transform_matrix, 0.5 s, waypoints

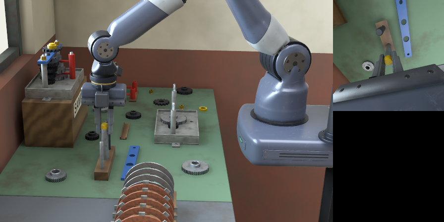R 545 135 112, 1 0 -100, -100 1 -1, 19. Camera 368 1437 669, 1 -93 -36, -100 -2 2
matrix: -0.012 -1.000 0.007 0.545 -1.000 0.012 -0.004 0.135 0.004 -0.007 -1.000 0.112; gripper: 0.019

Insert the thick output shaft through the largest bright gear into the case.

matrix: -0.012 -1.000 0.006 0.544 -1.000 0.012 -0.005 0.132 0.005 -0.006 -1.000 0.134; gripper: 0.009
